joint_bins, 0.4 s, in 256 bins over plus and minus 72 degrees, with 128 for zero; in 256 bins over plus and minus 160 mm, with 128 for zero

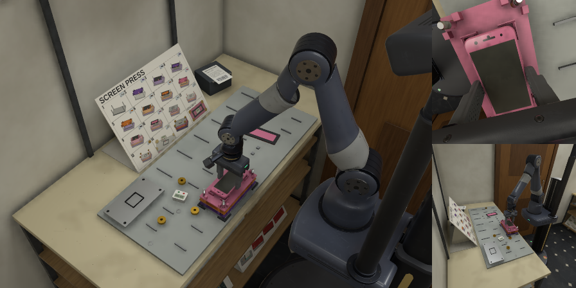R joints -17 33 108 0 37 -73, 414 105 87, 3 0 -100, 100 0 3, 58. Torso joints 556. Base. Camera -94 852 1153, 42 -57 -71, -80 -60 -1

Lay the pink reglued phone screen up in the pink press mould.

128 131 128 128 125 128 114 128 128 128 128
